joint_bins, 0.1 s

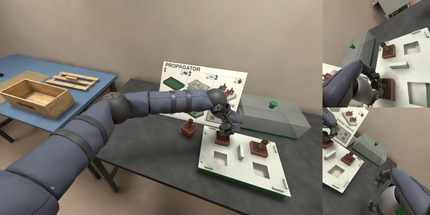R joints 38 133 -55 135 86 -29 35, 330 -460 223, 0 0 -100, 98 -17 0, 40, tips 15 19 124, 24 74 125, 6 75 125, -10 40 66, -21 39 59. L joints 79 -1 -87 74 70 -53 11, 531 -191 117, 3 1 -100, -41 91 0, 13, tips 16 -31 124, 24 -58 125, 6 -60 125, -10 -43 56, -22 -42 51. Torso joints 682. Base. Head 11 43. Camera 132 15 598, 71 13 -69, 18 -98 0

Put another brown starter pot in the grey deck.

128 128 128 128 128 128 128 105 128 128 128 128 128 128 128 128 128 128 128 128 128 128 128 126 128 127 127 127 129 127 0 128 128 128 128 128 128 128 128 128 128 128 128 128 128 128 128 128 128 128 128 128
